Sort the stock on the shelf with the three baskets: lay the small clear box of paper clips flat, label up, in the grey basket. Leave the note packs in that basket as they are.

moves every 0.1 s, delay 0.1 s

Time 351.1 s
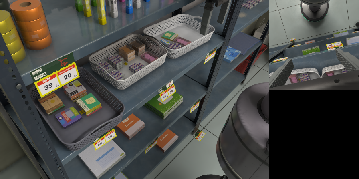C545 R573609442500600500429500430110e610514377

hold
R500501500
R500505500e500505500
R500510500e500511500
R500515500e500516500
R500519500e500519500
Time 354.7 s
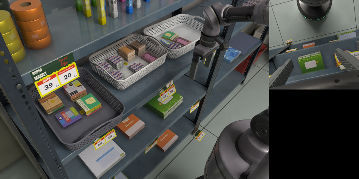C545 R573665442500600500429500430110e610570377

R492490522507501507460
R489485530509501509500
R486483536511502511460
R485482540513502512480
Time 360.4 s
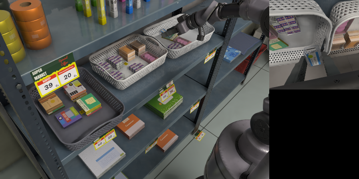C545 R538649497440564548438501421039e605576396

R473490450500487501500
R471494450499487501500
R469497451499487501500
R469498451499488500500
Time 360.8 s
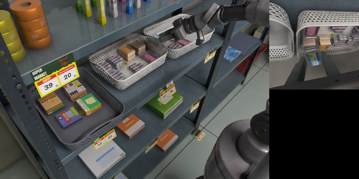C545 R525643473429561535456501410039e607572384

R469499451499488500500
R468499451499488500500
R468500452499488499500
R469500451499488499500
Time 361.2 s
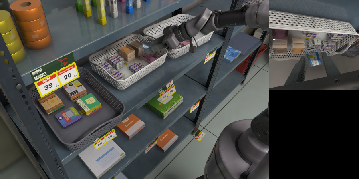C545 R511643452425562523471501404039e607570378

R469500451499488500500
R469501451499488500500
R468501451499488500500
R468501452499488499500
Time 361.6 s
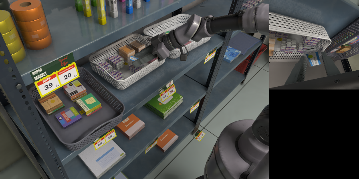C545 R498643431423562510487501401039e605570374

R469501452499488499500
R469502451499488499500
R469503451499488499500
R469506452499487499500
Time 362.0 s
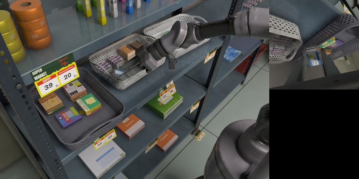C545 R484644410423564497504501400039e600571373

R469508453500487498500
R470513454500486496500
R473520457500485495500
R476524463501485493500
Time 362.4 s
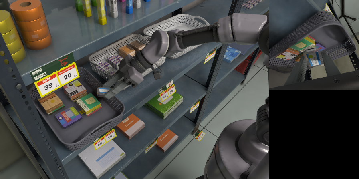C545 R472647392427567485521501402039e590573374

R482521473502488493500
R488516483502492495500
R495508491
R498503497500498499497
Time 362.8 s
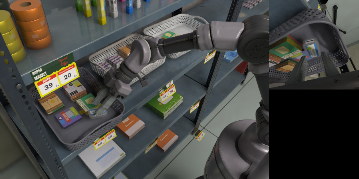C545 R464657380438574475538500408037e578579374

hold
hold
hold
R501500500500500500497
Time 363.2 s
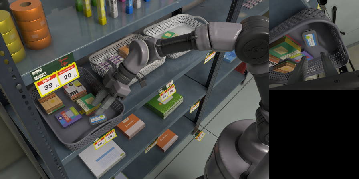C545 R464657380439575474539500408034e577580375

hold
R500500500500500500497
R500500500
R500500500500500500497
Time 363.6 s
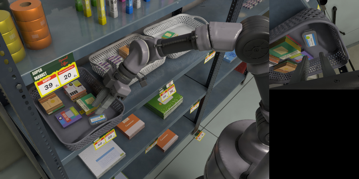C545 R464657380439575474539500408028e577579375

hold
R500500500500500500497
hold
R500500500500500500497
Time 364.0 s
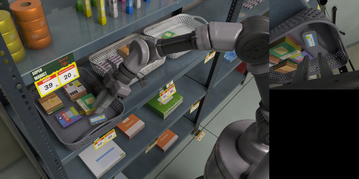C545 R464657380439575474539500408022e577579375

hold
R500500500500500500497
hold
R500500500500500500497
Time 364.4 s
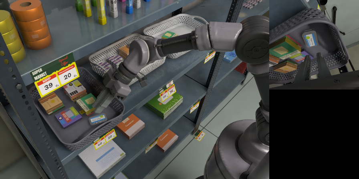C545 R464657380439575474539500408016e577579375

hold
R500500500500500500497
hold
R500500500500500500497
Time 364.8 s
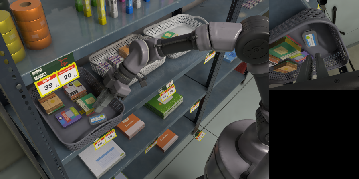C545 R464657380439575474539500408010e577579375

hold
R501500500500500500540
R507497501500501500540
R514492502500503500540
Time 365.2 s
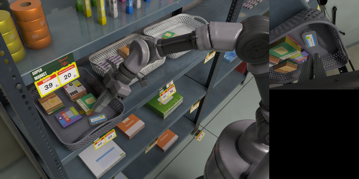C545 R464657380439575474539500408005e577579375

R524486503500505500540
R531482503500507499540
R536480503500507499540
R539480502500507498540
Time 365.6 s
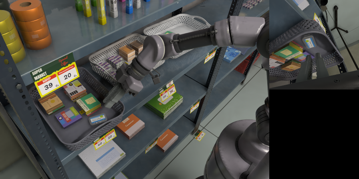C545 R476650381437575479531500405022e588574372

R538481502500507498519
R536482502501507498500
R529486501501505498500
R521491501500504498500
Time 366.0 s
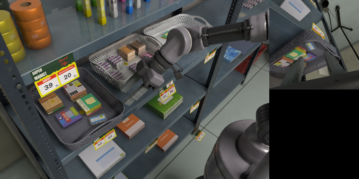C545 R490643382436575486522500402052e606569366

R511496501500502498500
hold
hold
hold
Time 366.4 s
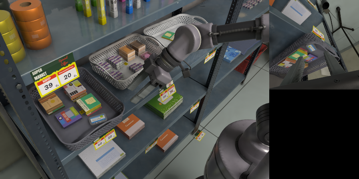C545 R496640382436576488518500402052e612568364

hold
hold
hold
hold
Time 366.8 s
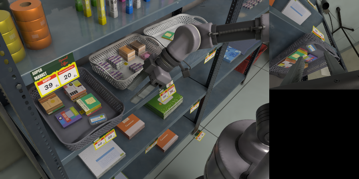C545 R496640382437576488518500402052e612568364

hold
hold
hold
hold
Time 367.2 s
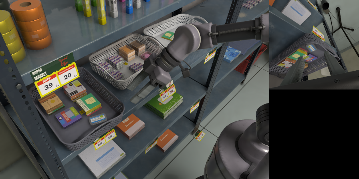C545 R496640382437576488518500402052e612568364

done
